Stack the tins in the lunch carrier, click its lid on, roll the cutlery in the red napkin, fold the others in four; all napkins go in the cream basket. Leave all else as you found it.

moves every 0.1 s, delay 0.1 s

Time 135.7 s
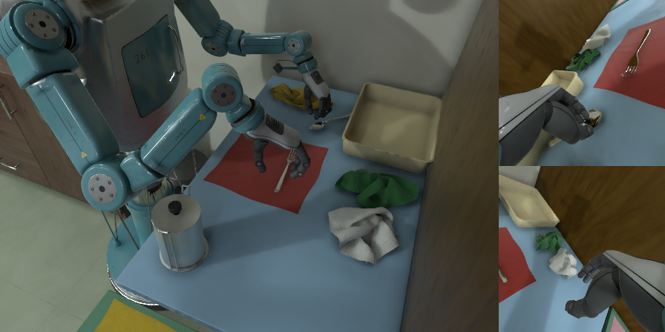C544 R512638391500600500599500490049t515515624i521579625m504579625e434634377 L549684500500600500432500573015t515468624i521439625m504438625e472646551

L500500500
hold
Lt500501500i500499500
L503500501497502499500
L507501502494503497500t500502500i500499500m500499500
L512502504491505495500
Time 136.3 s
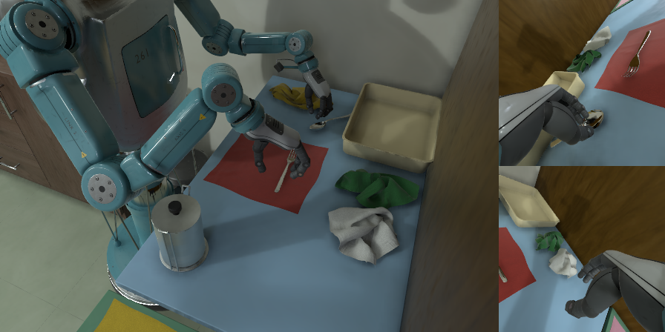C544 R512638391500600500599500490049t515515624i521579625m504579625e434634377 L550684500501600497433503575016t515469624i521437625m504438625e472645552

L515502505488506494500i500499500m500498500
L517501506487506494500
L517502506487506494500t500501500i500498500
L516502506488505494500m500499500
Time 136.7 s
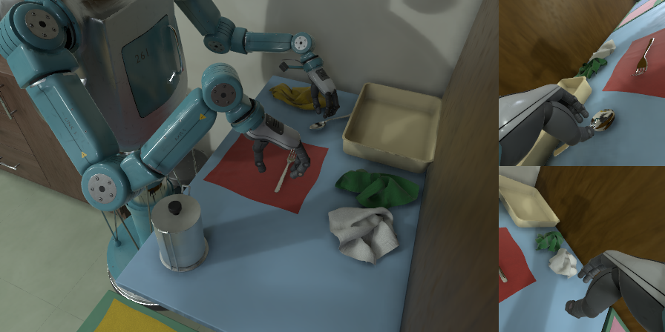C544 R512638391500600500599500490049t515515624i521579625m504579625e434634377 L558684502509597478442524578019t515470624i521436625m504436625e474644553

L514503504490504494500i500499500
L510506502494503497500
L506507501498502499500t500499500i500501500m500501500
L504508500t501497500
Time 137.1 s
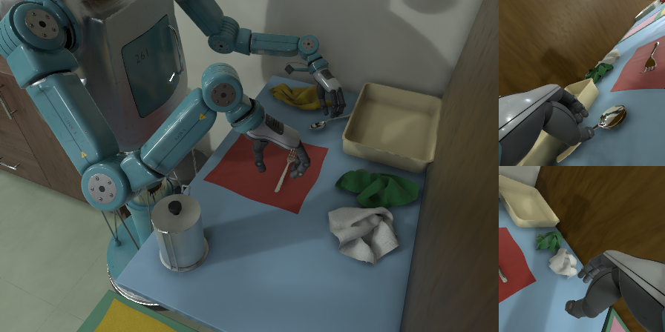C544 R512638391500600500599500490049t515515624i521579625m504579625e434634377 L562686503513594468447534578020t515471624i521435625m504435625e476643552

L504508500t500499500
L503507500t500498500i500501500
L501506500t501494498i500504499m500502499
L500506500t500499500i499500500m500501500
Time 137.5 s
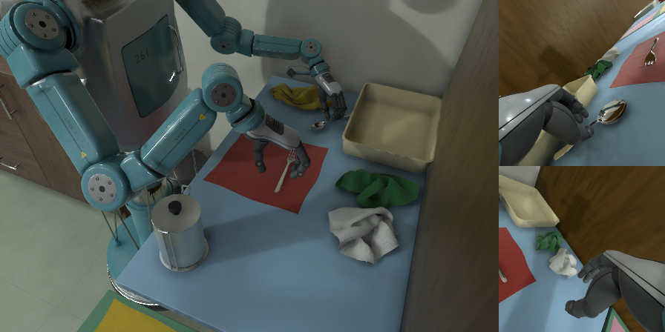C544 R512638391500600500599500490049t515515624i521579625m504579625e434634377 L564689503513594468447534578017t515469624i521437625m504436625e478643550

L500506500t500496499i500502499m500502499
L501504500t500494498i500504499m500502499
L500503500t500503501i500499501m500499501
Li500498501
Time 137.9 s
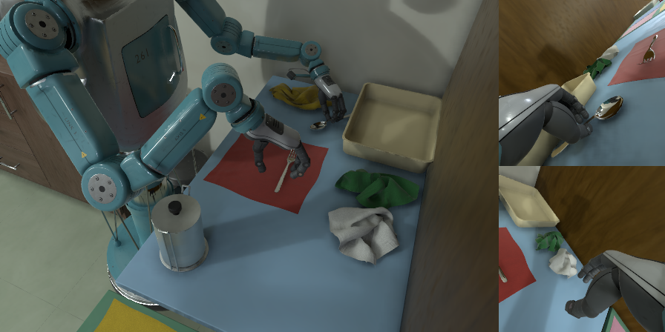C544 R512638391500600500599500490049t515515624i521579625m504579625e434634377 L564691503513594468447534578009t516463622i521440624m504439624e478643549

hold
hold
hold
Lt500502500
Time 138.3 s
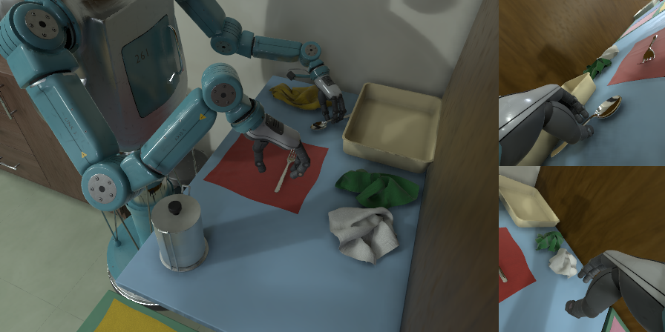C544 R512638391500600500599500490049t515515624i521579625m504579625e434634377 L564691503513594468447534578016t515468624i521437625m504437626e478643549

hold
Lt500498500i500502500m500504499
Lt500497500i500504500m500506499
Li500504500
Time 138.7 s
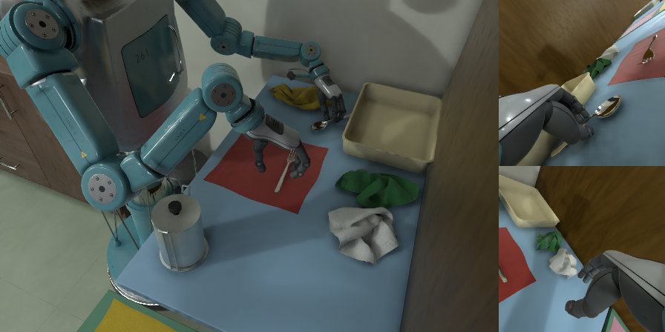C544 R512638391500600500599500490049t515515624i521579625m504579625e434634377 L564691503513594468447534578014t515468624i521438625m504439625e478643549

Lt500497500i500504500m500505500
Lt500497500i500505500m500504500
Lt500497500m500504500
Lt500497500i500505500m500505500
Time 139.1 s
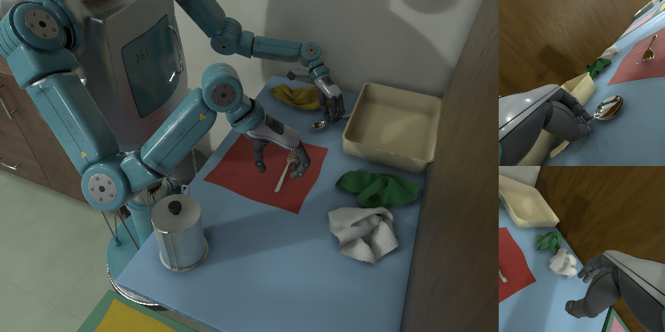C544 R512638391500600500599500490049t515515624i521579625m504579625e434634377 L564692503513594468447534578006t516464624i521443625m504444625e478643549

Lt499502500i500505500m500499500
Lt500499500i500501500m501500500
Lt500494498i500503498m500501499
Lt501488496i500504497m500503498
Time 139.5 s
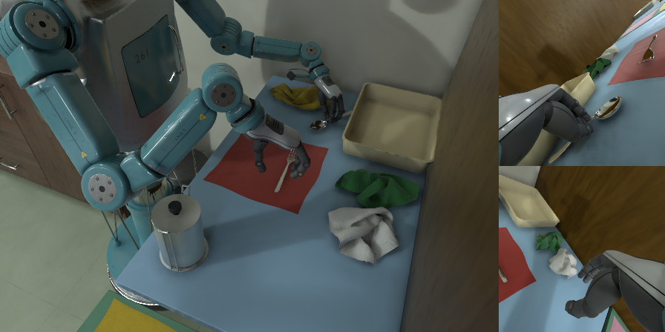C544 R512638391500600500599500490049t515515624i521579625m504579625e434634377 L564692503513594468447534578004t515465624i521447626m504446625e478643549

Lt501488496i500505497m500504498
Lt501492497i499505498
hold
Lt500507502i500498501m500499502
